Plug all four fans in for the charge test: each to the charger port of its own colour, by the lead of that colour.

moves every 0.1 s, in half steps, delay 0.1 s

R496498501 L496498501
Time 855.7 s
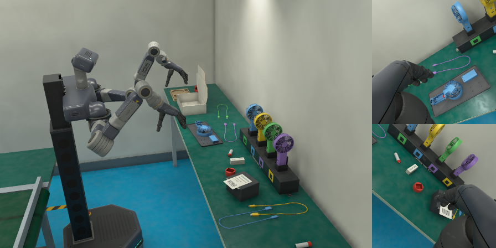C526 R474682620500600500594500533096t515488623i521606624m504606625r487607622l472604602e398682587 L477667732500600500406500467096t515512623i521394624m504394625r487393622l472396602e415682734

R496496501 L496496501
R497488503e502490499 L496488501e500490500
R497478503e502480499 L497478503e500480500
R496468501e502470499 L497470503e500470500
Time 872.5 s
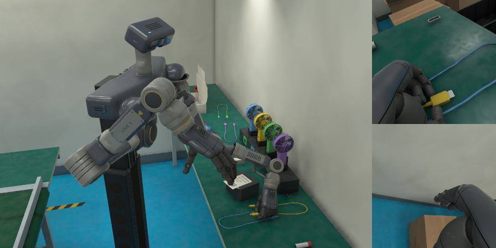C526 R509626439500600500596500474096t515488623i521606624m504606625r487607622l472604602e428627453 L568767563460592498495500600007t519470606i518440607m506457574r490460567l479461560e521699606

Lt499495499i500504499m500500499r500500499l500500499
Lt499490496i501509496m500500497r500500497l500500497
Lt500485493i502513493
Lm500500497r500500497l501500497
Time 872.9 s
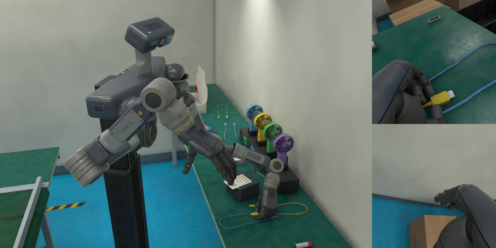C526 R509626438500600500596500474096t515488623i521606624m504606625r487607622l472604602e428627453 L568767563460592498495500600005t519469606i518441607m506456573r490460565l479461558e521699606

L497496503m500500497r500500497l501499497
L496484501m500500497r500500497
L496468501t500488494i502512494m500500497r500500497l500500498
L499454502t500492496i502509496m500500497r500500497l500500498
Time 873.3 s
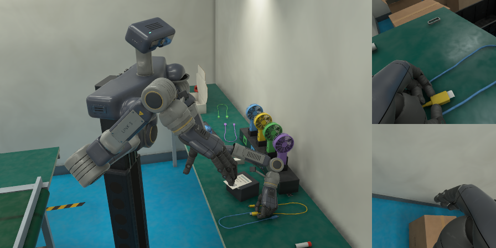C526 R509626438500600500596500474096t515488623i521606624m504606625r487607622l472604602e428627453 L568764563460592498495500600005t519468606i518440608m506456568r490460561l479460555e519700606

L497436503t500494497i502507497m500500497l500500498
L499424502m500500497r500499497l500499498
L499436502t500493497i501508496m500500497l500499498
L498454501t500492496i501509495m500499498
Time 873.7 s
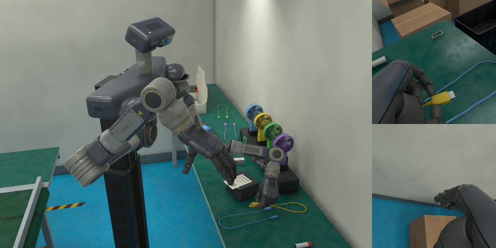C526 R509626438500600500596500473096t515488623i521606624m504606625r487607622l472604602e428627453 L568751563460592498495500600005t518468606i519440608m506456565r490460558l479459552e517701605

L498476501t500493497i501508496m500499498r499499499l500499499
L499492502t500494497
Lr500499499
Li501507496r500498499
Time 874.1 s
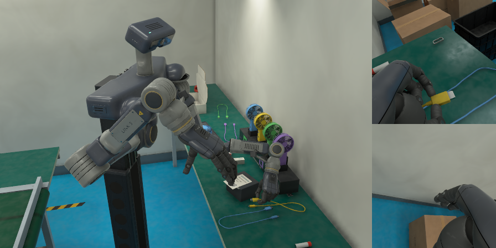C526 R509626438500600500596500474096t515488623i521606624m504606625r487607622l472604602e428627453 L568747563460592498495500600005t518468606i519440608m506455563r490458556l478458551e516701605

hold
hold
L513494502500488500500
L528488503500474500500
L541482505500464500500
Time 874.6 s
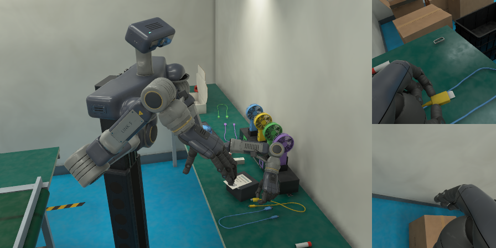C526 R509626438500600500596500474096t515488623i521606624m504606625r487607622l472604602e428627453 L570746563460591496489500599005t518468606i519440608m506455563r490457556l478458551e516701605

L548480507500456500500
L549480511500452500500
L546484514499452498500
L542486515499450498500
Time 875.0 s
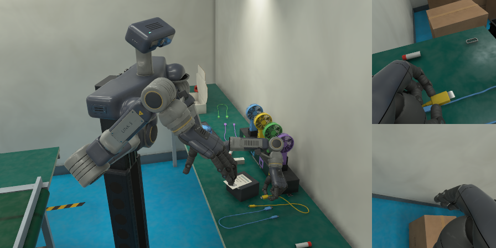C526 R509626438500600500596500474096t515488623i521606624m504606625r487607622l472604602e428627453 L579743563462591485461499592005t518468606i519440608m506455563r490457556l478458551e516701605

L537488519500450500500
L532490524500452500500
L530492525499452498500
L527494528499450498500
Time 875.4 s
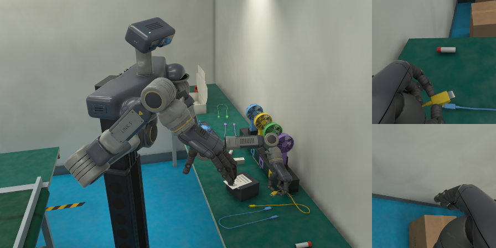C526 R509626438500600500596500474096t515488623i521606624m504606625r487607622l472604602e428627453 L589740567471591472430500572005t518468606i519440608m506455563r490457556l478458551e511704606

L523494529500450500500
L519496530500452500500
L515496531500452500500
L509498533500450500500
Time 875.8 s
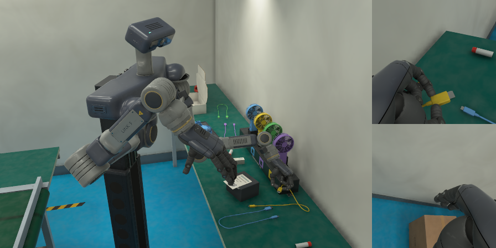C526 R509626438500600500596500474096t515488623i521606624m504606625r487607622l472604602e428627453 L595739573485591462407500537005t518468606i519440608m506455563r490457556l478458551e503708607

L507498533500450500500
L504498534500450500500
L499498534500450500500
L495498535500452500500
